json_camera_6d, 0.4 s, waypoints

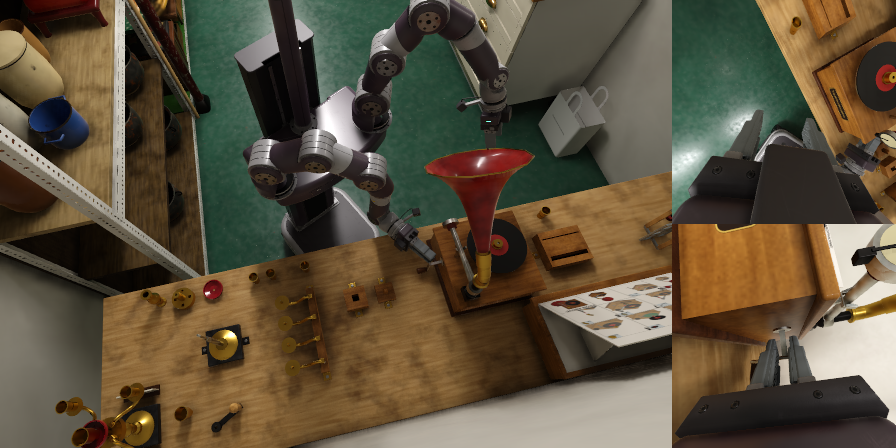R 302 105 1258, 70 63 -34, -6 -42 -90, 17. L 488 -263 1210, 31 60 73, -46 77 -44, 58. Base. Camera 1289, -5 -40 -92
{"right": {"position": [0.302, 0.105, 1.258], "rotation": [0.709, -0.656, 0.258, -0.060, -0.421, -0.905], "gripper": 0.017}, "left": {"position": [0.488, -0.263, 1.210], "rotation": [0.834, 0.201, -0.514, -0.459, 0.771, -0.442], "gripper": 0.058}, "base": [0.000, 0.000, 0.000]}

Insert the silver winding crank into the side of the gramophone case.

{"right": {"position": [0.262, 0.119, 1.247], "rotation": [0.709, -0.657, 0.256, -0.058, -0.417, -0.907], "gripper": 0.017}, "left": {"position": [0.488, -0.263, 1.210], "rotation": [0.834, 0.201, -0.515, -0.459, 0.771, -0.442], "gripper": 0.058}, "base": [0.000, 0.000, 0.001]}
